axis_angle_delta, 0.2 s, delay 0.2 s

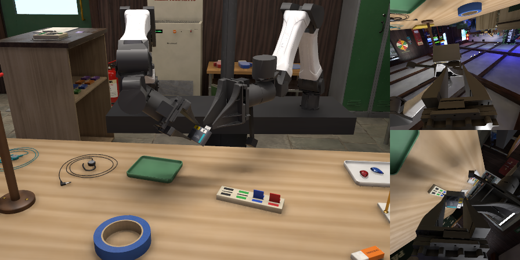R 481 -127 141, -3 81 -59, -41 52 75, 39. L 492 -78 164, 58 -82 -4, 82 57 4, 34. Camera 1288 -109 484, -92 -1 -39, -1 100 0

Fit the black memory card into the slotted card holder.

right position: 0.0 0.0 0.0; rotation: -0.34 -0.30 0.89 0.1; gripper: 2.9
left position: -0.1 -0.1 -0.3; rotation: -0.02 0.41 -0.91 0.5
